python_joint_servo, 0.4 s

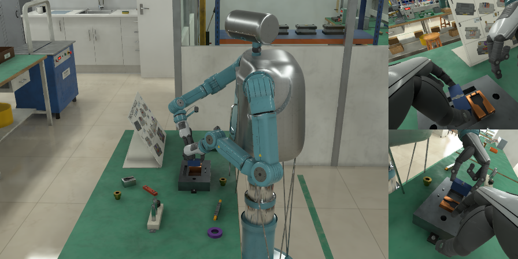R joints 48 43 -70 100 95 -66 -41, 323 -121 101, -34 -1 -94, 1 100 -1, 34, tips 15 13 124, 15 80 126, 6 43 74. L joints -6 22 -38 130 4 -60 54, 309 24 109, -3 -53 -85, -100 6 0, 33, tips 15 -13 124, 15 -79 125, 6 -45 62. Torso joints 379. Base. Camera 197 1816 983, 6 -93 -38, -100 -6 -1
right.servo_j([0.838, 0.754, -1.215, 1.742, 1.653, -1.151, -0.717])
right.gripper.move(0.034)
right.move_thumb(0.015, 0.013, 0.124)
right.move_index(0.015, 0.080, 0.126)
right.move_middle(0.006, 0.043, 0.074)
left.servo_j([-0.113, 0.388, -0.671, 2.263, 0.077, -1.050, 0.942])
left.gripper.move(0.033)
left.move_thumb(0.015, -0.013, 0.124)
left.move_index(0.015, -0.079, 0.125)
left.move_middle(0.006, -0.045, 0.062)
torso.move(0.379)
base.move(0.000, 0.000, 0.000)

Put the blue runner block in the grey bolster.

right.servo_j([0.836, 0.756, -1.215, 1.743, 1.654, -1.150, -0.719])
right.gripper.move(0.035)
right.move_index(0.015, 0.081, 0.125)
right.move_middle(0.006, 0.044, 0.074)
left.servo_j([-0.162, 0.318, -0.689, 2.224, -0.046, -1.026, 0.981])
left.gripper.move(0.018)
left.move_thumb(0.017, -0.030, 0.122)
left.move_index(0.017, -0.063, 0.123)
